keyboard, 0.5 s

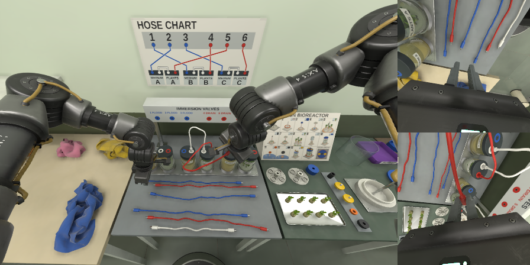R 119 459 353, -2 92 40, -58 -33 74, 12. L -228 604 311, -17 98 0, -1 0 -100, 21. Base. Head 0 45. Camera 782, 0 70 71, 100 0 0

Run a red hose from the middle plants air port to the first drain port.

R> a24 r44 w49 i5 q20 j2 x6
